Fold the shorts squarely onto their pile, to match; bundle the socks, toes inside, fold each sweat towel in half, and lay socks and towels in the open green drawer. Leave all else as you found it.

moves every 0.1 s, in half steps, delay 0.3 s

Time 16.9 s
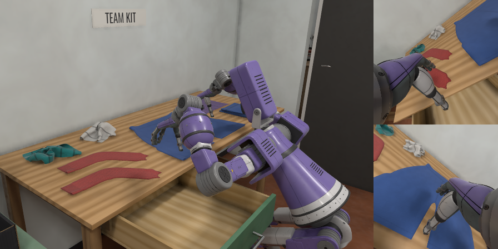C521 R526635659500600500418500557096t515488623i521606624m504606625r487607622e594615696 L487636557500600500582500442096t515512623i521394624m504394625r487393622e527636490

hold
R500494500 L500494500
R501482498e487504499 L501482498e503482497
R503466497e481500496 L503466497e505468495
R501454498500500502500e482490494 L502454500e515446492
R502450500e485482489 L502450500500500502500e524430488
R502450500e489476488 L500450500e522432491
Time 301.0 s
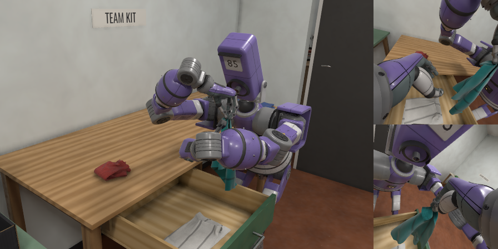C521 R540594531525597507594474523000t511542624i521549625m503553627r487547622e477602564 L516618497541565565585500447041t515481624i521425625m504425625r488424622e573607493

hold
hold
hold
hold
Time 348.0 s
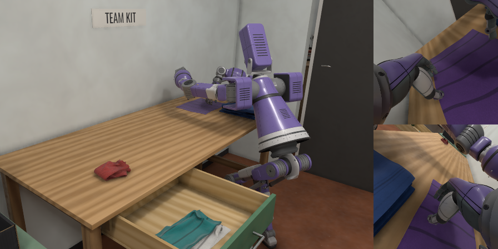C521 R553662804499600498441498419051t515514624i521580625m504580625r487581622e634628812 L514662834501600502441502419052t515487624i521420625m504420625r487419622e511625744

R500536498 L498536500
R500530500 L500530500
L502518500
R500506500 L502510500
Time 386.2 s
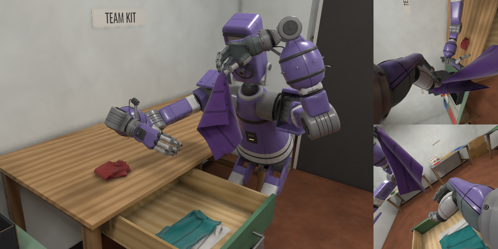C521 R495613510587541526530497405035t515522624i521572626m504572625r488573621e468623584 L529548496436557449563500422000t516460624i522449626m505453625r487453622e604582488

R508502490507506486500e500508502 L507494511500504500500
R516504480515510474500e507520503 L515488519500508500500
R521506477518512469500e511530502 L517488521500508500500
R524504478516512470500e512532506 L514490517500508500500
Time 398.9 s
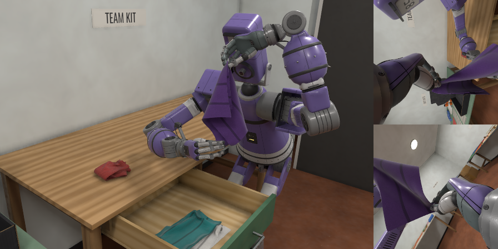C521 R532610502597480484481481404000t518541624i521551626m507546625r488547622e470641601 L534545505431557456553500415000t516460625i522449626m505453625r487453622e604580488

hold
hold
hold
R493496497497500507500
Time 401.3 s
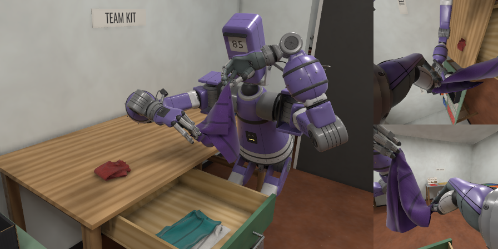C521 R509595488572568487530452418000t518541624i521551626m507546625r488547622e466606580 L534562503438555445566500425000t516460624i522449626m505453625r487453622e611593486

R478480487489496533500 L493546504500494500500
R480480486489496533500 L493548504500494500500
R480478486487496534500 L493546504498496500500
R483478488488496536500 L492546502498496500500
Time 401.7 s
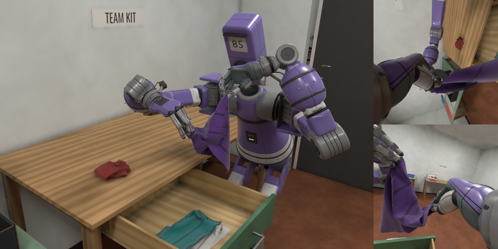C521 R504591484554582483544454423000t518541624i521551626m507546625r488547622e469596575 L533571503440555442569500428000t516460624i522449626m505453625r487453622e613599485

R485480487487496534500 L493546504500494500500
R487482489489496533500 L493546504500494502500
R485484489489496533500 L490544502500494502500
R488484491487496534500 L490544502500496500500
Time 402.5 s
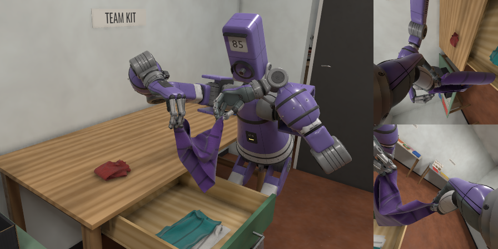C521 R495584479509594468569471433000t518541624i521551626m507546625r488547622e474583571 L529591504444554437575500434000t516460624i522449626m505453625r487453622e617612486

R490488492487496534500 L482546500500494500500
R490488494487496534500 L479544499
R490488494489496533500 L480546501498496500500
R492488494489496533500 L480546501498494500500
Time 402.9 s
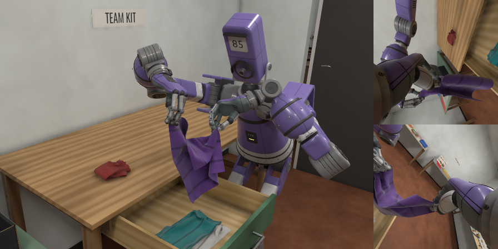C521 R493581477488591460576483438000t518541624i521551626m507546624r488547622e475578571 L525601504447554434578500437000t517460624i522449626m505453625r487453622e617617488

R494490493489496533500 L480544501500494502500
R495492497490496527500 L484536500500496502500
R496494499492498518500 L488526501500498500500
R498496499496500511500 L494514501
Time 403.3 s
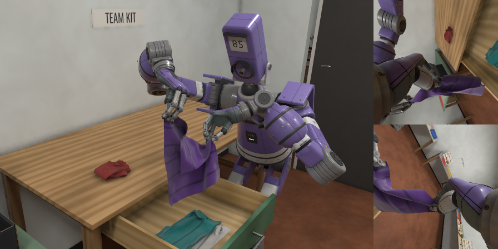C521 R491578475470583453580495440000t518541624i521551626m507546624r488547622e476575572 L522609504449553432580500440000t517460624i522449626m505453625r487453622e615624489

L498506500
hold
hold
hold
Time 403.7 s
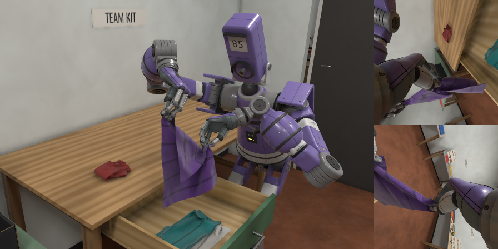C521 R490577475463578450581501441000t518541624i521551626m507546624r488547622e475574573 L520613504450553432580500440000t517460624i522449626m505453625r487453622e615626490

hold
Lt502471485i497518491m500507495r500498500
Lt500490494i498502498m499493499r500493500
Lt499512500i499485500m500481501r499478500
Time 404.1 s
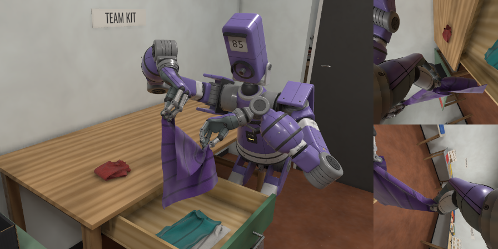C521 R490577475463579450581500441000t518541624i521551626m507546624r488547622e475574573 L520613504450553432580500440000t517460624i522449626m505453625r487453622e615626490

Lt499520501i500480500m500477502r499474501
Lt499522502i500480500m501484500r501483500
Lt499512500i500490499m500490499r501493499
hold
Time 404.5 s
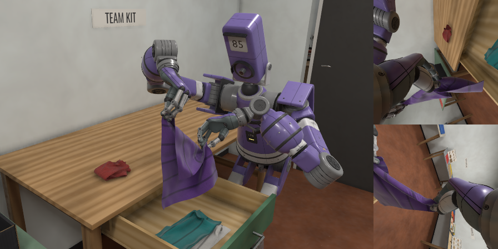C521 R490577475463579450581500441000t518541624i521551626m507546624r488547622e475574573 L520613504450553432580500440025t515473624i521433626m504433626r486430623e615626490

hold
hold
hold
Lt500499500
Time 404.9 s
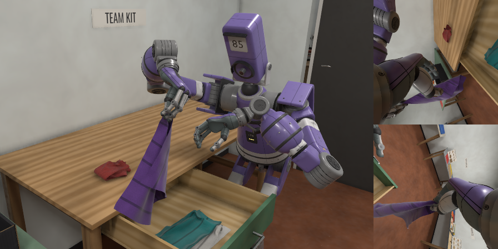C521 R490577475463579450581500441000t518541624i521551626m507546624r488547622e475574573 L520613504450553432580500440038t515480624i521427625m504427625r488427622e615626490

hold
hold
hold
hold
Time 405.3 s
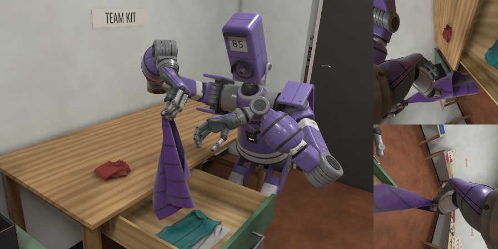C521 R490577475463579450581500441000t518541624i521551626m507546624r488547622e475574573 L520613504450553432580500440038t515479624i521427625m504427625r488427621e615626490

hold
hold
hold
hold
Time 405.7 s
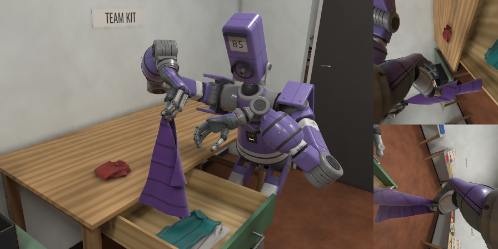C521 R490577475463579450581500441000t518541624i521551626m507546624r488547622e475574573 L520613504450553432580500440037t515479624i521427625m504427625r488427621e615626490

hold
hold
hold
hold
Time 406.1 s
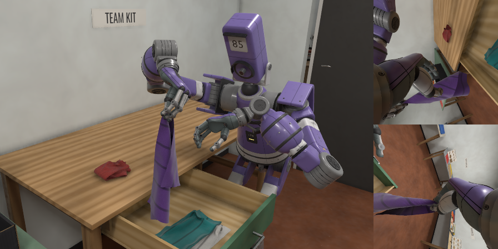C521 R490577475463579450581500441000t518541624i521551626m507546624r488547622e475574573 L520613504450553432580500440037t515479624i521427625m504427625r488427621e615626490

hold
hold
hold
hold
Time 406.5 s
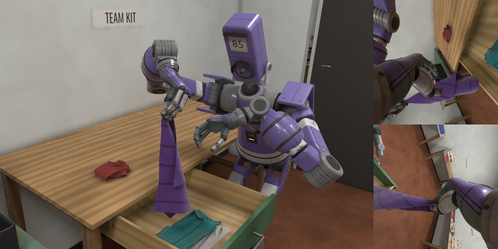C521 R490577475463579450581500441000t518541624i521551626m507546624r488547622e475574573 L520613504450553432580500440037t515479624i521427625m504427625r488427621e615626490

hold
hold
hold
hold
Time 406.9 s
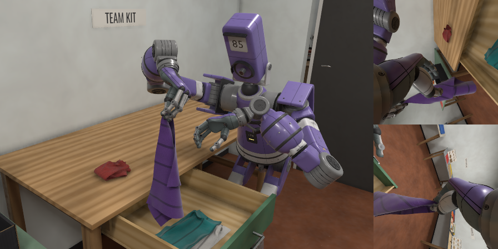C521 R490577475463579450581500441000t518541624i521551626m507546624r488547622e475574573 L520613504450553432580500440037t515479624i521427625m504427625r488427621e615626490

hold
hold
hold
hold
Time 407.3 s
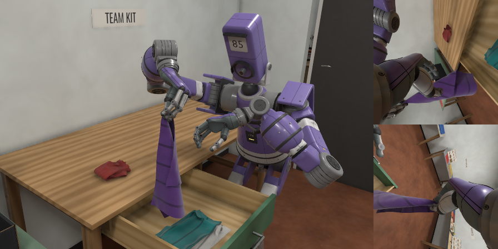C521 R490577475463579450581500441000t518541624i521551626m507546624r488547622e475574573 L520613504450553432580500440037t515479624i521427625m504427625r488427621e615626490

hold
hold
hold
hold
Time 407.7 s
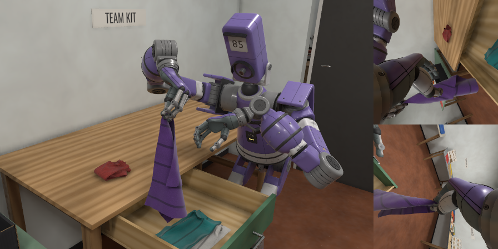C521 R490577475463579450581500441000t518541624i521551626m507546624r488547622e475574573 L520613504450553432580500440037t515479624i521427625m504427625r488427621e615626490

hold
hold
hold
hold
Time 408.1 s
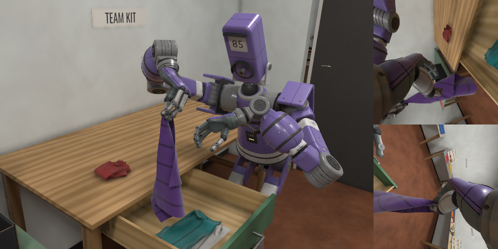C521 R490577475463579450581500441000t518541624i521551626m507546624r488547622e475574573 L520613504450553432580500440037t515479624i521427625m504427625r488427621e615626490

hold
hold
hold
hold
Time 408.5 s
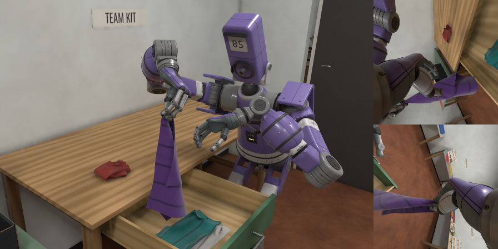C521 R490577475463579450581500441000t518541624i521551626m507546624r488547622e475574573 L520613504450553432580500440037t515479624i521427625m504427625r488427621e615626490

hold
hold
hold
hold
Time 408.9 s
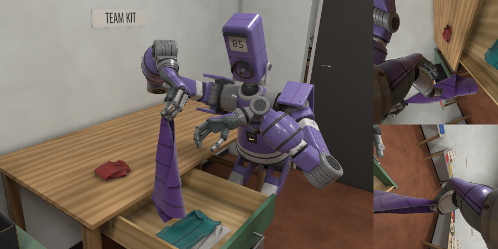C521 R490577475463579450581500441000t518541624i521551626m507546624r488547622e475574573 L520613504450553432580500440037t515479624i521427625m504427625r488427621e615626490

hold
hold
hold
hold
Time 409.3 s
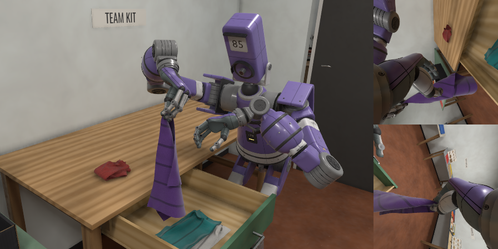C521 R490577475463579450581500441000t518541624i521551626m507546624r488547622e475574573 L520613504450553432580500440037t515479624i521427625m504427625r488427621e615626490

hold
hold
hold
hold
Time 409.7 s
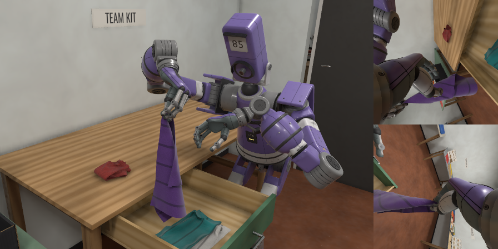C521 R490577475463579450581500441000t518541624i521551626m507546624r488547622e475574573 L520613504450553432580500440037t515479624i521427625m504427625r488427621e615626490

hold
hold
hold
hold
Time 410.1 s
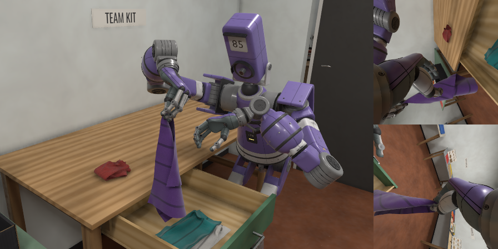C521 R490577475463579450581500441000t518541624i521551626m507546624r488547622e475574573 L520613504450553432580500440037t515479624i521427625m504427625r488427621e615626490

hold
hold
hold
hold
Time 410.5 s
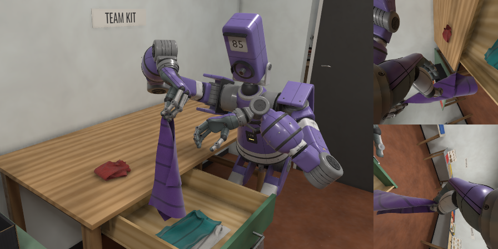C521 R490577475463579450581500441000t518541624i521551626m507546624r488547622e475574573 L520613504450553432580500440037t515479624i521427625m504427625r488427621e615626490

hold
hold
hold
hold
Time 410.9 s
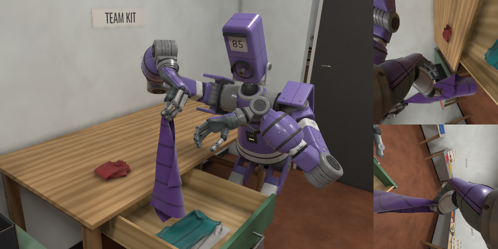C521 R490577475463579450581500441000t518541624i521551626m507546624r488547622e475574573 L520613504450553432580500440037t515479624i521427625m504427625r488427621e615626490

hold
hold
hold
hold
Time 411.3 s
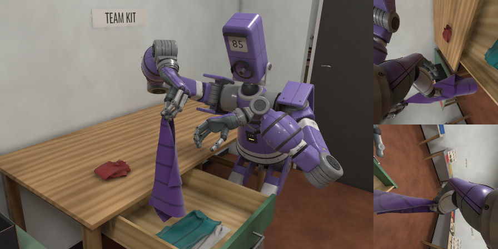C521 R490577475463579450581500441000t518541624i521551626m507546624r488547622e475574573 L520613504450553432580500440037t515479624i521427625m504427625r488427621e615626490

hold
hold
hold
hold
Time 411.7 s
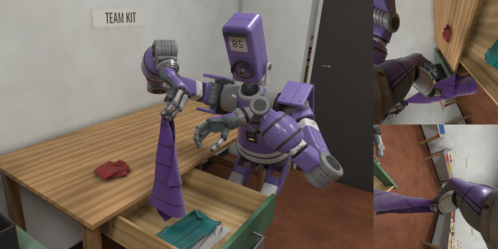C521 R490577475463579450581500441000t518541624i521551626m507546624r488547622e475574573 L520613504450553432580500440037t515479624i521427625m504427625r488427621e615626490

hold
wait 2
R501500506496494501500 L505500497500504500500
R504500516491488504500 L515500492500512500500
R506502525487480505500e469518536 L524502486500520500500
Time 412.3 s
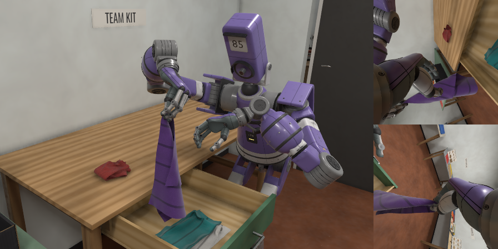C521 R490577475463579450581500441000t518541624i521551626m507546624r488547622e475574573 L520613504450553432580500440037t515479624i521427625m504427625r488427621e615626490

R509500529483476506500 L529504483502526500500
R507500531481474508500 L530502481502530500500
R508502533481472508500 L528502481500530500500
R507504531481472508500 L527502482500528498500
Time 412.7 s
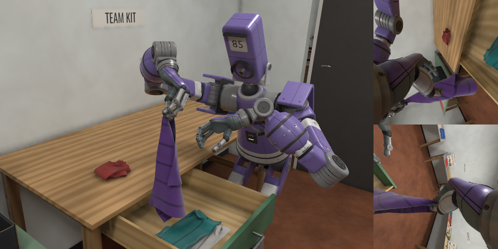C521 R491577479468572439588498452000t518541624i521551626m507546624r488547622e470578579 L524613502441553439572500431037t515479624i521427625m504427625r488427621e625626491

R507502531481474506500 L525504482501528498500
R507502531479474507500 L522504481502530500500
R507502531481474506500 L520504481502530500500
R505504530482472504500 L520504481500530498500
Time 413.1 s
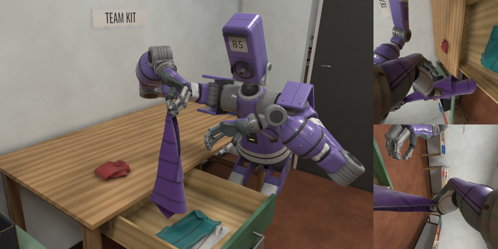C521 R493577485477560424595499470000t518541625i521550626m507546624r488547622e464585586 L529613498430554453556500417037t515479624i521427625m504427625r488427621e636624493

R505504530484470502500 L518504481500532498500
R505504530484470500500 L516504482500534500500
R505502530484472500500 L514504480500534500500
R505504530484472500500 L512506479500534500500e475498491
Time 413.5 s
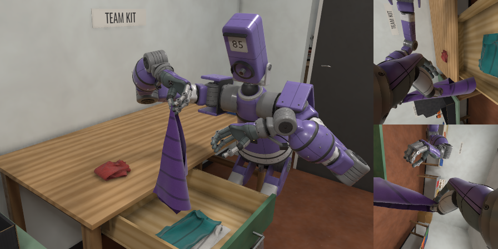C521 R495577490489550414599499487000t517541625i521550626m507546624r488547622e461593591 L533614495423555468539500408037t515479624i521427625m504427625r488427621e638625494

R505504530484470500500 L509506477500534500500
R504504528483470498500e498532509 L507506476500534500500
R504504526483472498500e498524509 L505506476500532500500
R503504522487478499500e500522502 L504506481498526499500
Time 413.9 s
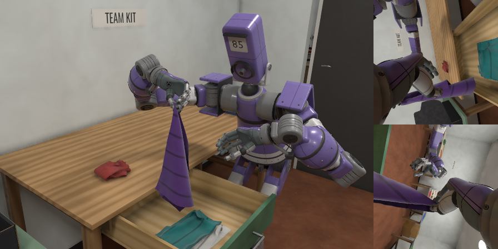C521 R497577496507539408600499507000t517540625i521550625m507546624r488547622e459601594 L536615492417554488514500401037t515479624i521427625m504427625r488427621e633626493

R504502518492484500500e502518500 L503504487498518499500
R504502509496490499500e501510498 L501502494500510500500
L500500498
hold
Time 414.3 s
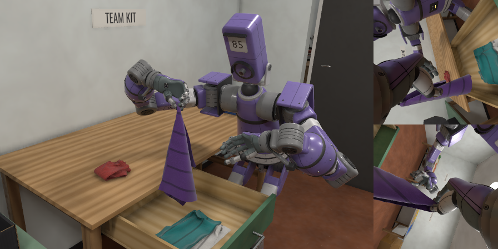C521 R498578502524529407597500525000t517540625i521550625m507545624r488547622e459606595 L537616488416554506493500400037t515479624i521427625m504427625r488427621e626625491

R500498500
hold
hold
hold
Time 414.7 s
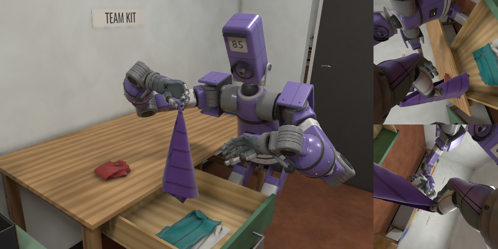C521 R498578502527527408596499528000t517540625i521550625m507545624r488547622e459606595 L537616488416554509490500401037t515479624i521427625m504427625r488427621e625625491

hold
hold
hold
hold
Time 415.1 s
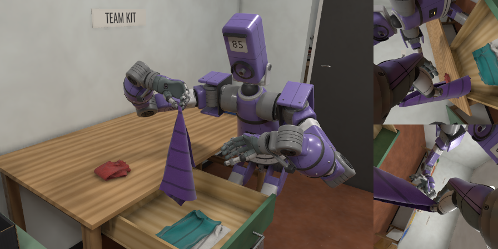C521 R498578502527528408596499528000t517540625i521550625m507545624r488547622e459606595 L537616488416554508490500400037t515479624i521427625m504427625r488427621e625625491

hold
hold
hold
hold
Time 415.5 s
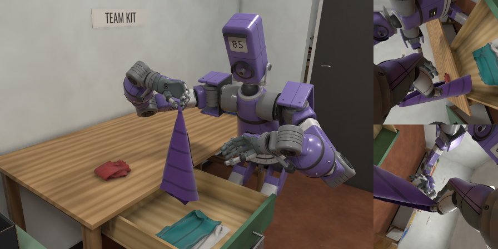C521 R498578502527528408596499528000t517540625i521550625m507545624r488547622e459606595 L537616488416554508490500400037t515479624i521427625m504427625r488427621e625625491

hold
hold
hold
hold
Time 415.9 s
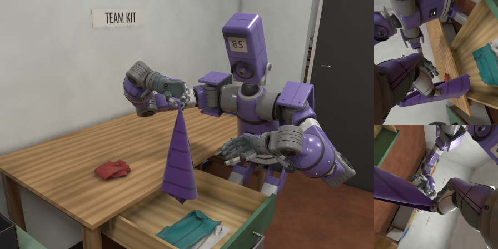C521 R498578502527528408596499528000t517540625i521550625m507545624r488547622e459606595 L537616488416554508490500400037t515479624i521427625m504427625r488427621e625625491

hold
hold
hold
hold
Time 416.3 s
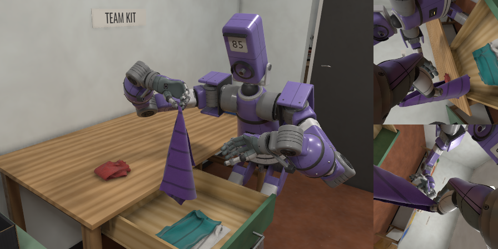C521 R498578502527528408596499528000t517540625i521550625m507545624r488547622e459606595 L537616488416554508490500400037t515479624i521427625m504427625r488427621e625625491

hold
hold
hold
hold
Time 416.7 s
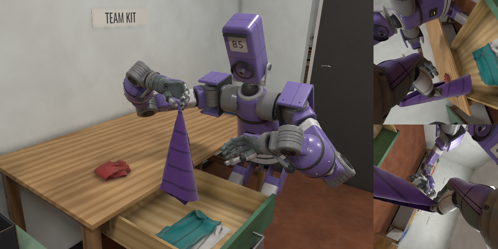C521 R498578502527528408596499528000t517540625i521550625m507545624r488547622e459606595 L537616488416554508490500400037t515479624i521427625m504427625r488427621e625625491

hold
hold
hold
hold
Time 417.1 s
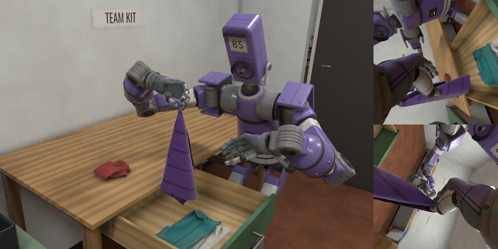C521 R498578502527528408596499528000t517540625i521550625m507545624r488547622e459606595 L537616488416554508490500400037t515479624i521427625m504427625r488427621e625625491

hold
hold
hold
hold
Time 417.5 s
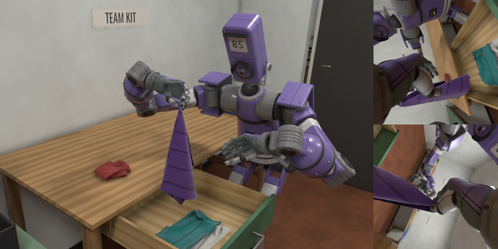C521 R498578502527528408596499528000t517540625i521550625m507545624r488547622e459606595 L537616488416554508490500400037t515479624i521427625m504427625r488427621e625625491

hold
hold
hold
hold
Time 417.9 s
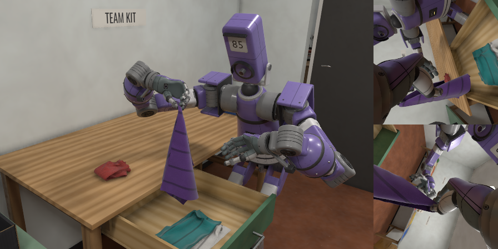C521 R498578502527528408596499528000t517540625i521550625m507545624r488547622e459606595 L537616488416554508490500400037t515479624i521427625m504427625r488427621e625625491

hold
hold
hold
hold
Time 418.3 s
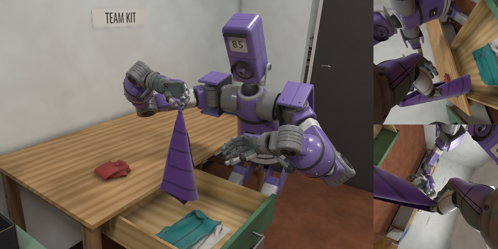C521 R498578502527528408596499528000t517540625i521550625m507545624r488547622e459606595 L537616488416554508490500400037t515479624i521427625m504427625r488427621e625625491

hold
hold
hold
hold
